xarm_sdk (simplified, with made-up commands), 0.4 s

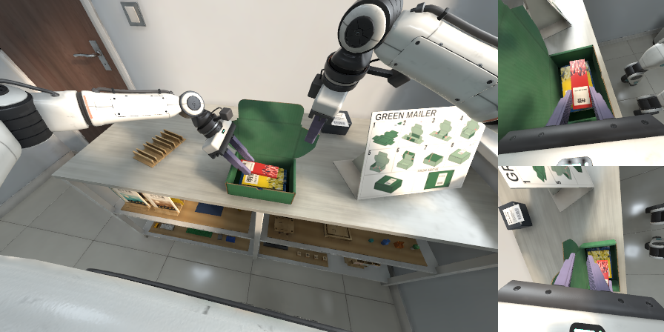R 547 -88 1025, 28 1 -96, -91 32 -26, 30. L 517 91 884, 1 -60 -80, -100 4 -5, 43. Base. Head 11 49. Camera 147 15 1315, 64 13 -75, 19 -98 0
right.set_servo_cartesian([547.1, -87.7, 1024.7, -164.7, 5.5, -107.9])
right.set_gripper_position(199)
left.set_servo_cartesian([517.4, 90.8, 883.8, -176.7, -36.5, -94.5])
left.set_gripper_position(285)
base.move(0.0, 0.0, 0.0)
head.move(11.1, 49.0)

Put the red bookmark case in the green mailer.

right.set_servo_cartesian([547.0, -87.6, 1025.2, -164.7, 5.5, -107.9])
left.set_servo_cartesian([518.8, 71.9, 875.3, -179.5, -39.1, -89.2])
left.set_gripper_position(219)
base.move(0.1, 0.0, 0.0)
